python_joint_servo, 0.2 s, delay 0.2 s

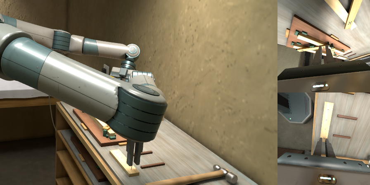R joints 69 58 -83 121 75 -86 -23, 497 -303 59, 0 1 -100, 100 -8 0, 14. L joints 74 22 -76 52 108 -99 -109, 663 140 88, -45 -39 -80, 65 -76 0, 16. Torso joints 800. Base. Camera -34 -1132 582, 51 81 -29, 85 -51 9
right.servo_j([1.208, 1.017, -1.445, 2.111, 1.312, -1.504, -0.404])
right.gripper.move(0.014)
left.servo_j([1.285, 0.390, -1.324, 0.908, 1.883, -1.733, -1.906])
left.gripper.move(0.016)
torso.move(0.800)
base.move(0.000, 0.000, 0.000)

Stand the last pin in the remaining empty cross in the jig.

right.servo_j([1.190, 1.013, -1.453, 2.102, 1.291, -1.489, -0.406])
